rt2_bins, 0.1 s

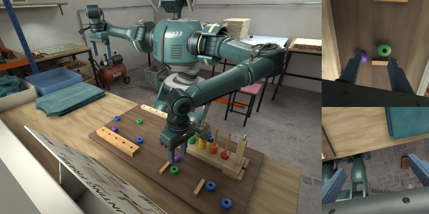R 286 -321 282, 0 0 -100, 0 -100 0, 110. L 497 316 84, -1 0 -100, 98 -19 -1, 46. Base. Camera 848 534 530, -66 -53 -52, -61 79 -3

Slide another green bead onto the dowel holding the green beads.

0 128 128 128 128 128 128 0 132 129 123 129 128 124 149 128 128 128
